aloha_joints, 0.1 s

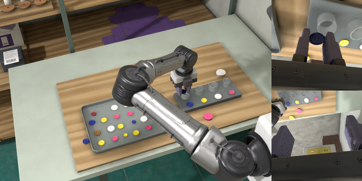R joints 128 7 -101 47 122 -111 42, 582 -75 1286, 0 0 -100, 0 -100 0, 94. L joints 107 35 -116 103 101 -72 64, 520 159 913, -1 0 -100, 0 -100 0, 26. Torso joints 243. Base. Camera -402 622 1949, 68 -19 -71, -32 -95 -5
[1.871, 0.603, -2.026, 1.798, 1.763, -1.252, 1.109, 0.28, 2.228, 0.129, -1.766, 0.814, 2.127, -1.940, 0.725, 1.00, 0.243, 0.000, 0.000, 0.000]

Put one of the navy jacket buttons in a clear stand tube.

[1.851, 0.562, -2.014, 1.759, 1.756, -1.251, 1.100, 0.00, 2.228, 0.129, -1.766, 0.812, 2.127, -1.940, 0.724, 1.00, 0.243, 0.000, 0.000, 0.000]
